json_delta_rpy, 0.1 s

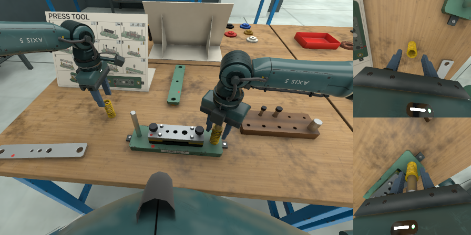R 398 -154 927, 0 0 -100, -64 -77 0, 40. L 564 205 943, 0 0 -100, -98 17 0, 52. Base. Head -5 48. Camera 108 -7 1322, 67 -6 -74, -9 -100 0

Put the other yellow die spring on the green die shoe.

{"right": {"position": {"x": 0.0, "y": 0.1, "z": 6.7}}, "left": {"position": {"x": -0.1, "y": 0.0, "z": -4.0}}}
